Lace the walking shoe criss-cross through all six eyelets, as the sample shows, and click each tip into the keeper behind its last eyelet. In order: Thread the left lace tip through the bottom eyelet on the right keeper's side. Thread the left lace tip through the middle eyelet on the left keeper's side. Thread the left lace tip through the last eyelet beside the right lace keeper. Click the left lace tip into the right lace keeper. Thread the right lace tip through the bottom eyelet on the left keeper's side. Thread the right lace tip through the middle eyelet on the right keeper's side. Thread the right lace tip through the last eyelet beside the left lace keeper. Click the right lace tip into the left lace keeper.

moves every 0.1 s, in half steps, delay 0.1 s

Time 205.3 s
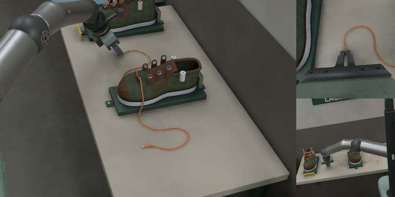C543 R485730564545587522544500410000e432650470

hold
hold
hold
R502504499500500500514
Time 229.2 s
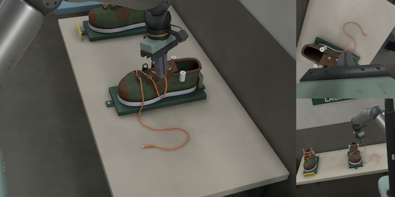C543 R518692487512598483422499437005e450605440

R486510544492576495500
R489516545492564495500
R493520539492544496500
R497520527496526500500
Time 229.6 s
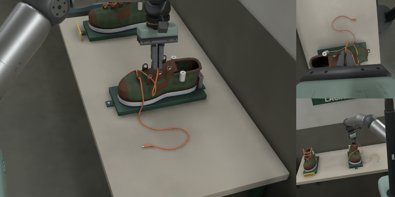C543 R515694497503596473401500487005e452621450

R499514513498512501500
hold
hold
R502500499
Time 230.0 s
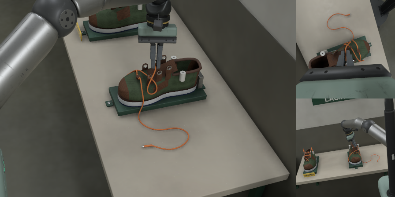C543 R515697499501596471400500495005e453625452

hold
hold
R500506504499508498500
R498510507499514498500
R500512506
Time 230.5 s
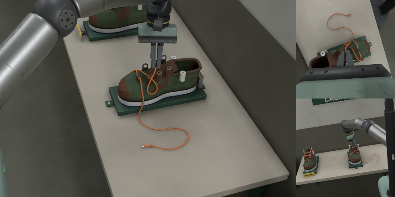C543 R515697500500596471400500499005e454627452

R502508506503500501500
R502506506506494500500
R503506507511488500500
R502506512513482501500
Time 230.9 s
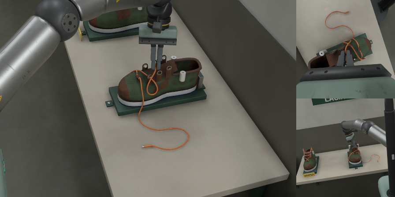C543 R515699501501596474400500498005e454626452

R504508516515478501500
R503508518518476502500
R501506519520474503500
R499506520518476504500
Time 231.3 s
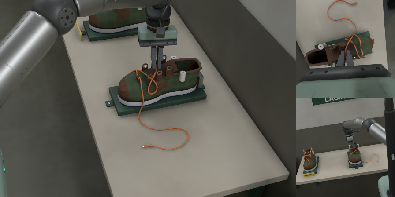C543 R516701505503599486402500481005e454621449

R498504518514482503500
R498502511508490504500
hold
R499500503
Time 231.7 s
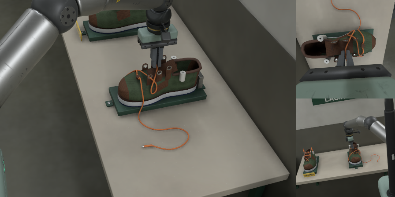C543 R516702508502600495405500470005e455619447

hold
hold
hold
R500500500500500500510
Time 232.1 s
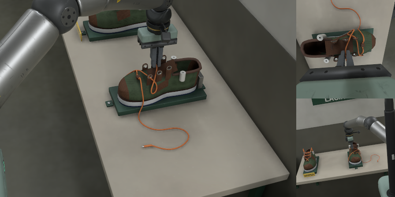C543 R516702508501600495405500470005e455620447

R500500500500500500508
hold
hold
R499492498
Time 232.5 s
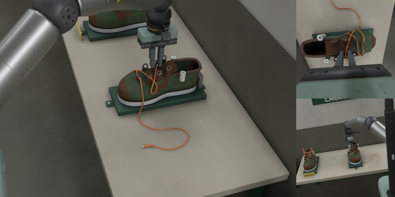C543 R516702508501600495405500470013e455620447

R501476497
R501468497499500498513
R500470500497500497500
R495482510492500495500
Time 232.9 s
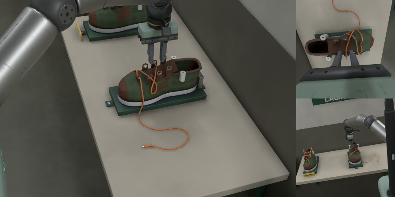C543 R516696508503600494405501470026e454617447

R493494526483500489500
R490504531477502485500
R489506532480502486500
R493504520486500490500
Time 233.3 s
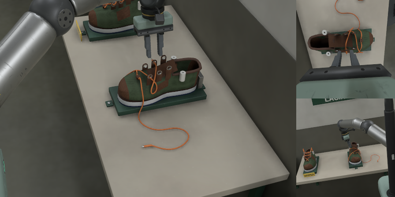C543 R514695514512597480405505470026e451629455

R498502507
R499500503
R500500500
hold
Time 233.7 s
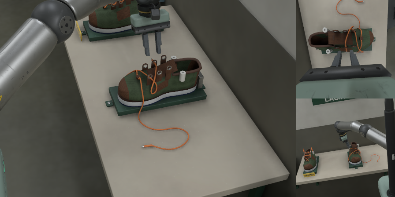C543 R513696515513597478405506470026e451632456

R502510499509498507491
R501526497527492520500
R499530496529492521500
R499526498517496511500
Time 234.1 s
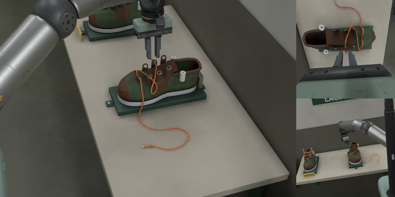C543 R513700515504600492406501466017e454625451

R498522501506498504500
hold
hold
hold
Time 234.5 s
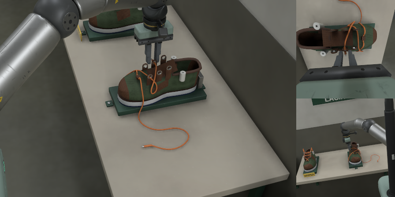C543 R513703515502600495406500465017e454625451

hold
R502500499500500500483
hold
R500500500
hold
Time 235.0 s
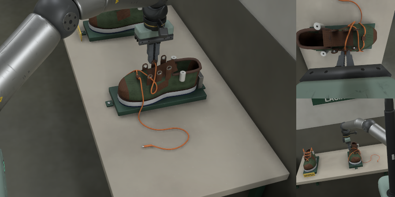C543 R513703515502600495406500466005e455625451

hold
hold
R492502518502500499500
R482508539
R469524554506500498500
